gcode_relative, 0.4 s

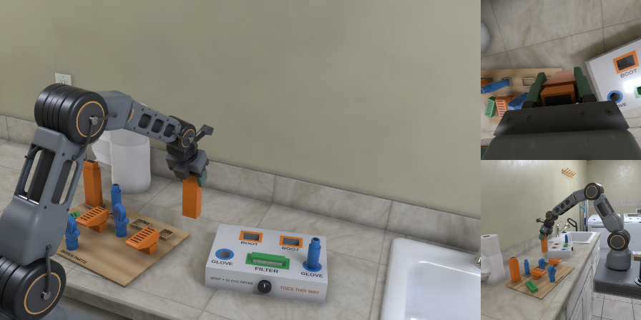R 605 -76 203, 50 -1 -87, -3 -100 0, 43. Base. Camera -450 -578 809, 85 30 -42, 36 -93 6

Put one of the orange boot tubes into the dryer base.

G91 G1 X9.4 Y-105.9 Z6.5 A-0.1 B-0.2 C5.6 S30.7
